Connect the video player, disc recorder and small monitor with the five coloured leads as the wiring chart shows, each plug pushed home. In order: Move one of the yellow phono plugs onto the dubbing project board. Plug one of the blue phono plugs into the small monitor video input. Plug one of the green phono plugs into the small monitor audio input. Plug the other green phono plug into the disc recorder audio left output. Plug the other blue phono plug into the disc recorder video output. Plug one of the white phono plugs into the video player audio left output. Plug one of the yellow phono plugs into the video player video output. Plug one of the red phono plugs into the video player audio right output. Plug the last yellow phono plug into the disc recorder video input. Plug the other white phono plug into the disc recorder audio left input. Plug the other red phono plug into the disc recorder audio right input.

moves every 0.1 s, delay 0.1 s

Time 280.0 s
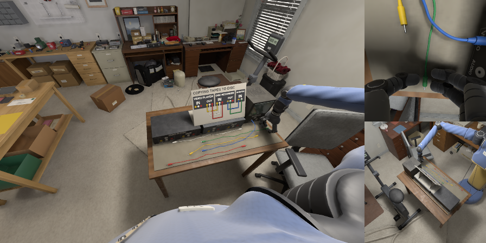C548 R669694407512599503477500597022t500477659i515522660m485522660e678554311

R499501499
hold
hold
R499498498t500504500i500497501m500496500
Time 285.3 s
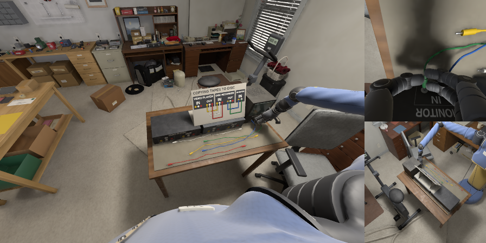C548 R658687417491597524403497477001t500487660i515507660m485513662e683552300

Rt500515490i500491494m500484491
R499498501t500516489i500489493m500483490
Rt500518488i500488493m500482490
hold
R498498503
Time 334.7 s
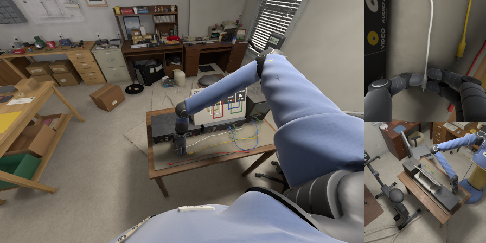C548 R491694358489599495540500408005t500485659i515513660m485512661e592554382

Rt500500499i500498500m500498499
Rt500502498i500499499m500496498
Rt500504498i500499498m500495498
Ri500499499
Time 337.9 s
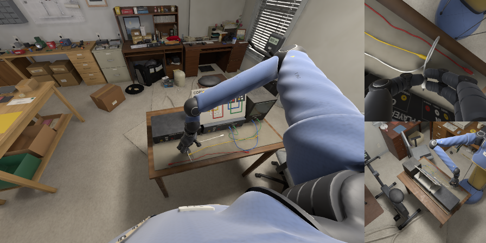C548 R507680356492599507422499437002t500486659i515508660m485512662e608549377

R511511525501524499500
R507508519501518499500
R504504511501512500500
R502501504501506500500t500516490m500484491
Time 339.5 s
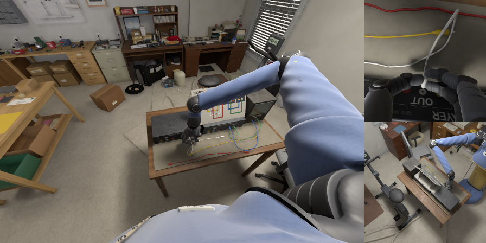C548 R513687375496599515404501471002t500486660i515508660m485512662e612553375

hold
Rt500515491i500490494m500486492
Rt500516490i500489493m500484491
Rt500518488i500487492m500483490
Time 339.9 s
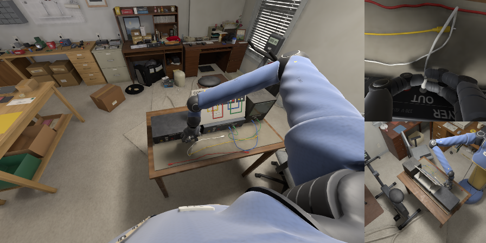C548 R513687377496599515404501471002t500486660i515508660m485511662e611553375

R499498501
R498498503
R497499506e502499500
R497499507e501498501
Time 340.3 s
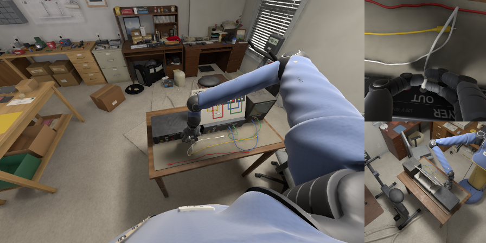C548 R512687377496599515404501471001t500486660i515508660m485511662e611553375

R497499508e501498501
R497498509
R497497509
hold
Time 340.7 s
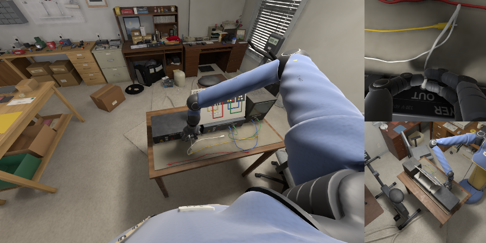C548 R512687380496599515404501471001t500486660i515508660m485511662e610552376

hold
R498499502
R499499500
hold
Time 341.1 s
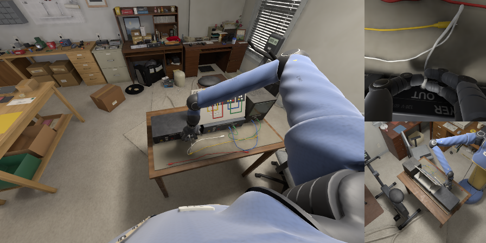C548 R512687379496599515404501471001t500486660i515508660m485511662e610552376

hold
hold
hold
hold
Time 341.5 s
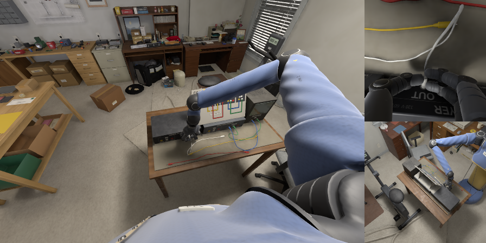C548 R512687379496599515404501471001t500486660i515508660m485511662e611552376

Rt500516489i500489493m500485491
R499498500t500507494i500498496m500494494
Rt500496499i500509499m500505497
Rt500491499i500512500m500510498
Rt500490500i500513501m500511500
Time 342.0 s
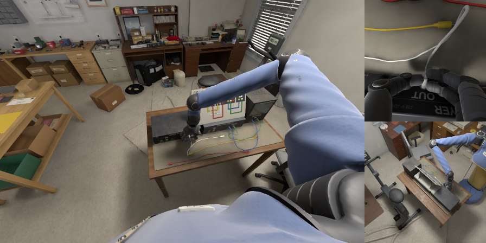C548 R512687379496599515404501471006t500484658i515512659m485513659e611552375

Rt500494500i500507501m500507501
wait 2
Rt500501500
R499499498
R500497497
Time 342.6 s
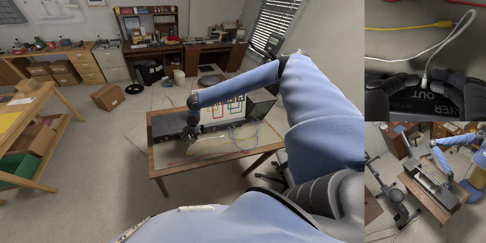C548 R512687379496599515404501471023t500477658i515521660m485522660e611552375

R500495496
R500490495500499500500
R501483494500497499500
R503476492500493497500
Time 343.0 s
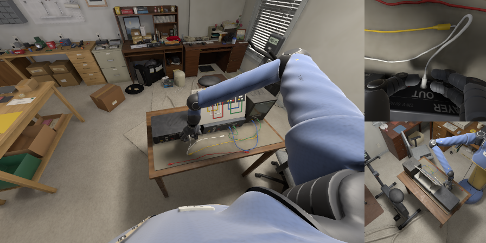C548 R512685378496599515404501471022t500477658i515521660m485522660e612551375

R505472490499487495500e499478500
R507474490499481494500e501479499
R510483490500476494500e508487496
R512492490500473496500e511491494
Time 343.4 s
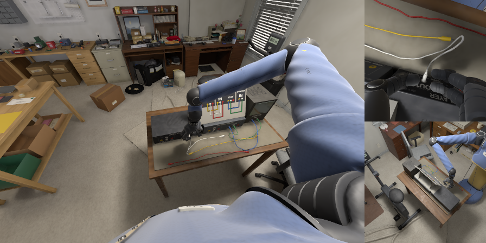C548 R515674374499599514412506453022t500477658i515521660m485522660e612542375

R514497490500472496500m500499500
R513497491501472497500
R513499490501472497500
R511500491502472497500
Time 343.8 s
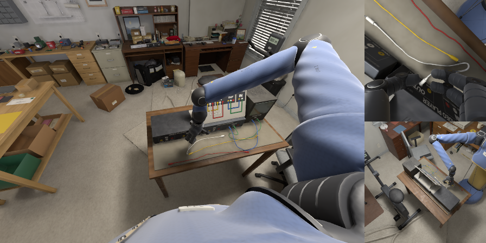C548 R521672370499599515440511421022t500477658i515521660m485521660e618539372

R509503491502471497500e517503491
R506507491502471498500e515505492
R503510491503472499500e515509492
R503511491503472499500
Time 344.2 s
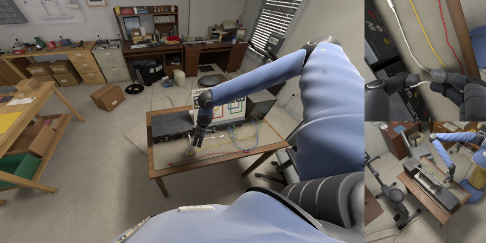C548 R525674367496598517481516403021t500477658i515521660m485521660e624540369

R503510492503473499500
R503509493502477499500
R502506494501484500500
R500503496501490500500
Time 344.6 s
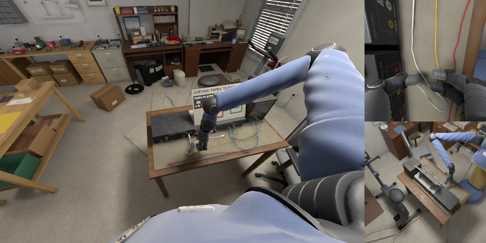C548 R527679364491598518521520404021t500477658i515521660m485521660e629545365

hold
hold
hold
hold
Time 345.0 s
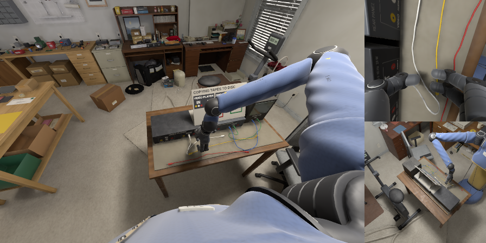C548 R527680363489598518530520407021t500477658i515521660m485521660e631546364

R500504500500499500500
R500510500501497500500
R501517500501496501500e513519492
R502521499500496501500e517528488
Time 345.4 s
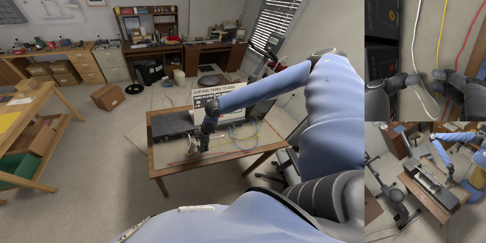C548 R527683364489598518532521408021t500477658i515521660m485521660e632548364

R502521499500497501500e513524490
R501517499501498500500e506516495
R500511499
R501506500
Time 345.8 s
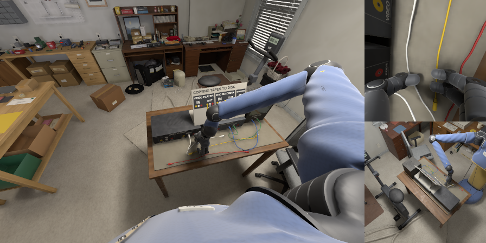C548 R528693364487598518536521409021t500477658i515521660m485521660e634557362

R507502502
R513502504m500501500
R517502505
R520501506i500502502
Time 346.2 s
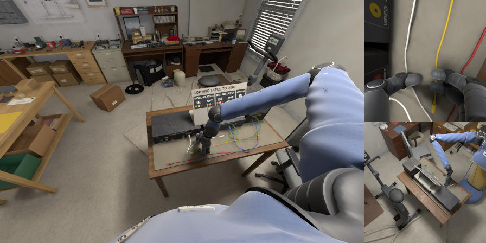C548 R532694366488598518536521409020t500477658i515519658m485521659e638558360

R520501506i500503503
R519500505i500504503m500502501
R515499504i500505504
R510497503m500502502
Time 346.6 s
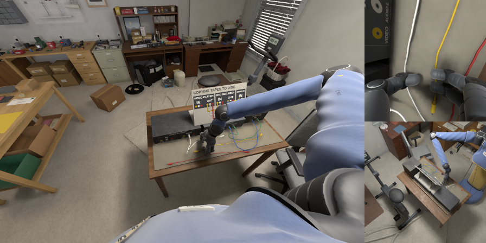C548 R539694368488598518536521409020t500477658i515519659m485521659e646558353

R505489501e509492493
R500482498499499500500i500504503e506487497
R491479492496499500500i500501500m500499499
R483480487493499500500i500499498
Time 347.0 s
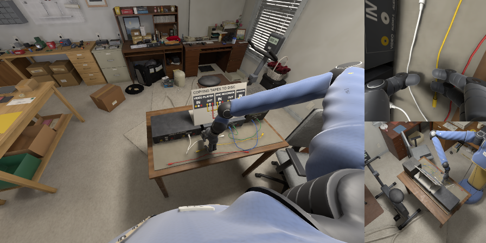C548 R540688368487598516536520409023t500477658i515524662m485523661e648554351

R477485481489499499500i500498498
R473490478487498498500
R477494482489498498500
R485496487493499499500
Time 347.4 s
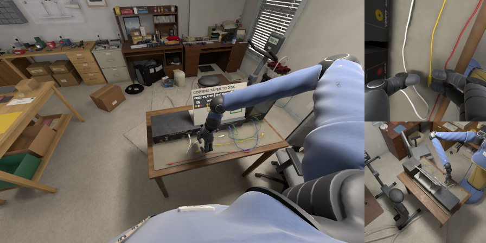C548 R531683360488599501539505408022t500477658i515522660m485522660e640550358

R493497492496499500500
hold
hold
hold
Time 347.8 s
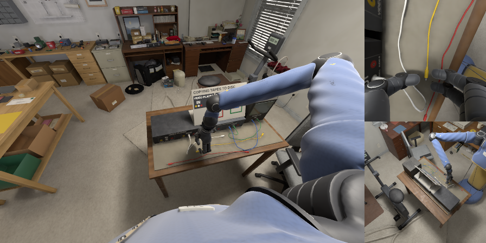C548 R529682357489599495540500408022t500477658i515522660m485522660e636550361

R498505498500501500500e500502500
R498512497500502500500e499505501
R499518496500502500500
R500520496500502500500
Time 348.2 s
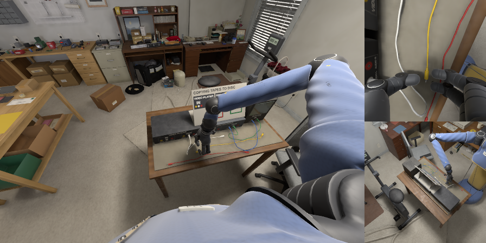C548 R528687357488599495538500408022t500477658i515522660m485522660e634552362

R500517497
R500512499
R500509499
R499506499
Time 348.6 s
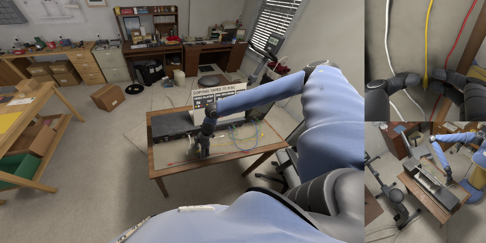C548 R528695356488599495537500407022t500477658i515522660m485522660e633557362

hold
hold
hold
R498499499t500504500i500496501m500495500
R497498499
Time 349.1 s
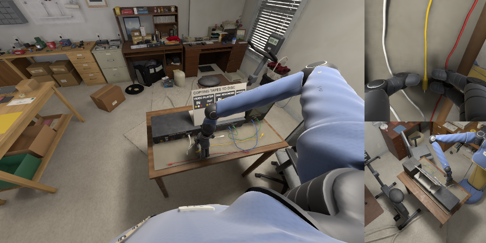C548 R528696356489599495537500407022t500478658i515522659m485522660e633558363

R497498499500500500500t500504500m500495500
Rt500503500i500496501m500495500
R499498499t500503500i500496501m500495500
Rt500503500i500496500m500495500
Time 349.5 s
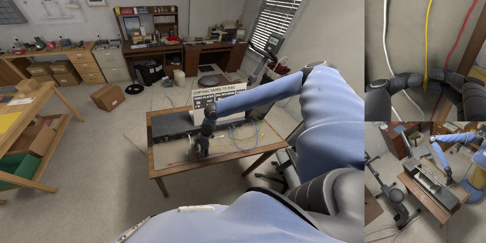C548 R528695356489599495537500407011t500482658i515517660m485515660e633558363

Rt500503500i500495500m500495500
Rt500504500i500495500m500495500
Rt500499500i500495500m500499500
Ri500495500
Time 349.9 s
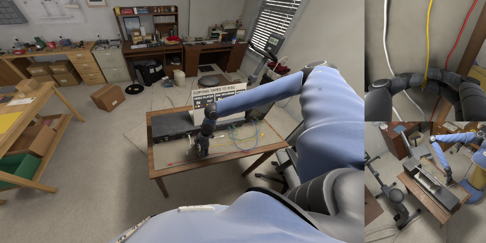C548 R528695356489599495537500407004t500485659i515512660m485511661e633558363

Ri500494499m500500499
Ri500494500
Rt500502499i500499499m500498499
Rt500505498i500499498m500496499
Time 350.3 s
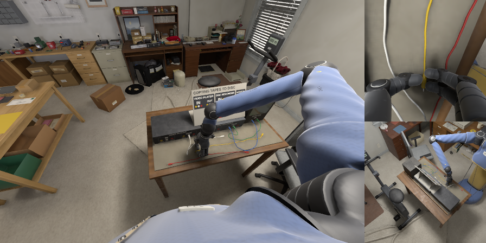C548 R528695356489599495537500407004t500483659i515507661m485511660e633558363

hold
hold
R499497499m500496498
R499495499t500505498i500497499
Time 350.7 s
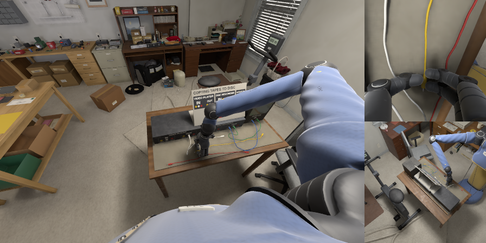C548 R528695356489599495537500407003t500484659i515508660m485511661e633558363

R499490499i500496498m500495497
R500485499501501500500t500506497
R499477499501502500500m500494497e505486497
R498470498501502500500t500507497i500495498
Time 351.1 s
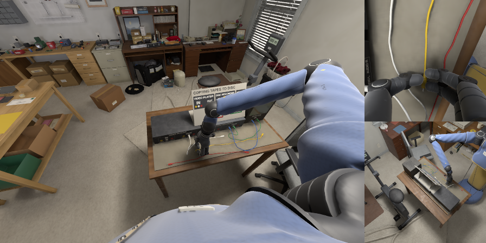C548 R528690356488599496536501407003t500485659i515508660m485511661e634556362

R494463498501502500500
R489460498501502500500t500508496i500494497m500492496
R476466496501503500500e483482511
R463474493501503500500e466486521
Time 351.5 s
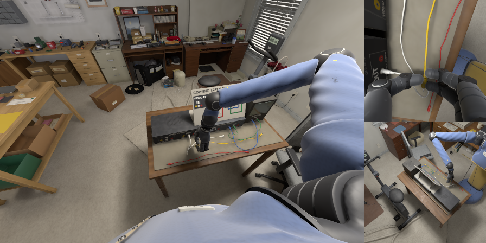C548 R524673356487599499532503405002t500485659i515508660m485511661e634547362

R452483491501503499500t500509495i500493496m500491495e453492528
R446490490501503500500e445496529
R444495488501502500500t500510494i500492496m500490495e439500528
R446498487502502500500e441504524
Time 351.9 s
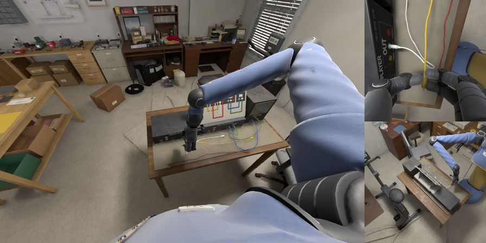C548 R503667352488599501528504404002t500485659i515508660m485511661e614541374

R446500486502503501500t500511493i500492495m500489494e437505521
R446501486502503501500e438505517
R445501487502502501500t500512493i500491495m500488494e439505513
R446502487501503500500e438507510
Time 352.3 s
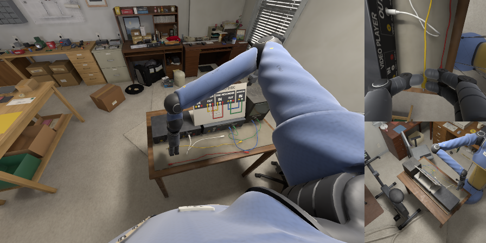C548 R479668346488599504524507403002t500485659i515508660m485511661e584543384

R447500487501503500500t500513492i500490494m500488493e440505506
R450500487502503501500e444504503
R467500487502507501500t500515491i500489493m500487492
R487497489502513501500
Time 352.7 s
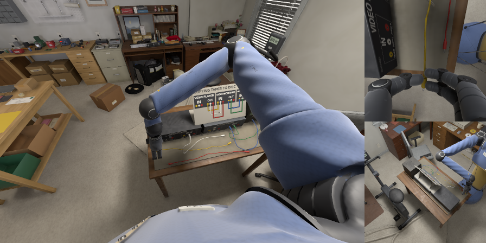C548 R457668341488599506518509402002t500485659i515507660m485511662e556544387

R516498491502520500500
R538495495502525500500t500516490i500488493m500485492
R548497501502527500500e523483499
R549501507502528499500t500517489i500487492m500484491e521475498
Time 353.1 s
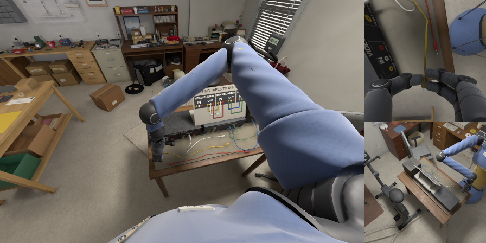C548 R467668338490599513485511402002t500485659i515507660m485511662e554544387

R546506517501529498500e529487498
R543510526501529498500e539501498
R543513530501529498500e544505497
R542515531501529498500e541507496
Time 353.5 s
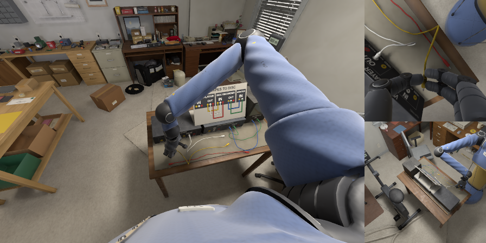C548 R488672348499599517445513418002t500485660i515507661m485511662e566538387

R535516529501529498500e532509496
R527519526501528498500e522513497
R518521523501527498500e513515498
R510519521501525498500e503514500
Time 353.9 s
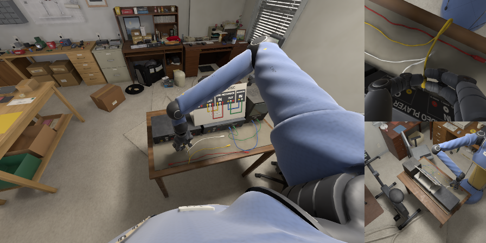C548 R502681361508598516415515450002t500485660i515507661m485511662e580544385

R505516514501519498500
R502509508501512499500
R501504503501506500500
R500500500501502500500
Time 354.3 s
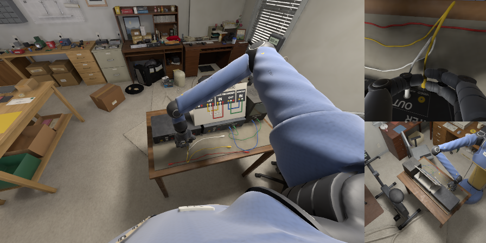C548 R505687367514598513405517474002t500485660i515507661m485511662e580548385

hold
hold
R498499504502499500500
R497499509504499501500
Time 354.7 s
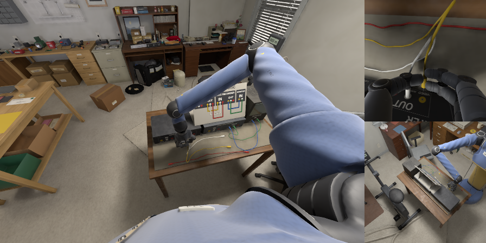C548 R505687367514598514405517474002t500485660i515507661m485511662e580548385

R496499510
R497498510
R497498508
R498499506
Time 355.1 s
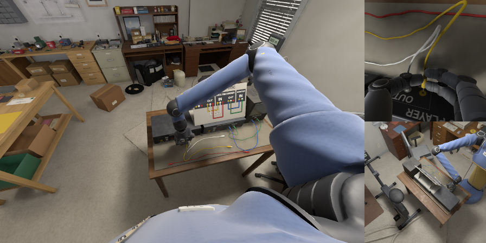C548 R504687372513598517405517474002t500485660i515507661m485511662e580548385

R498499505
R498498504
R498498502
R498499501
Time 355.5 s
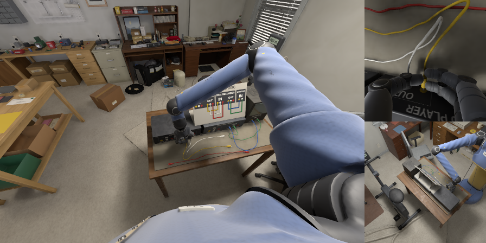C548 R503687374513598517405517474002t500485660i515507661m485511662e581548385

hold
hold
hold
hold
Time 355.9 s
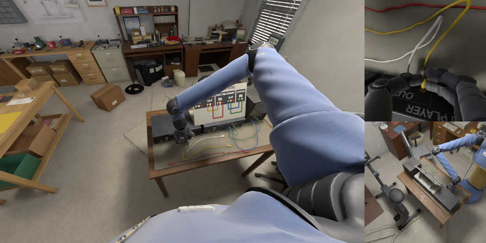C548 R503687374513598517405517474002t500485660i515507661m485511662e581548385

hold
hold
R498498503
R497498506
